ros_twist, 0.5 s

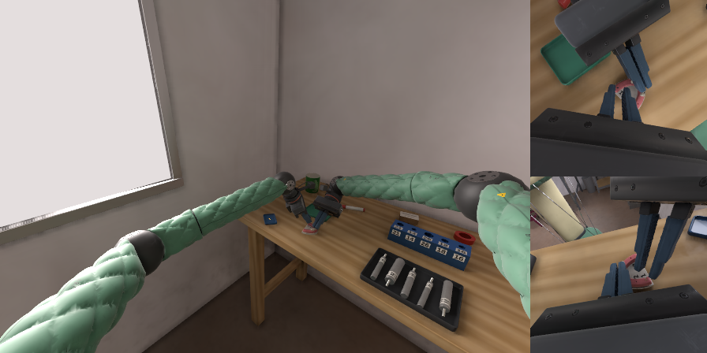R 884 -220 35, -58 58 -57, 71 71 0, 2. L 919 -192 46, 13 -52 -84, -99 0 -15, 13. Camera 159 -4 558, 92 -1 -39, -1 -100 0

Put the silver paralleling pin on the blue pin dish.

right_twist: {linear: {x: 0.000, y: 0.000, z: 0.000}, angular: {x: 0.00, y: 0.00, z: 0.00}}
right_gripper: {position: 0.000}
left_twist: {linear: {x: 0.005, y: -0.004, z: -0.025}, angular: {x: 0.03, y: -0.05, z: 0.00}}
left_gripper: {position: 0.013}
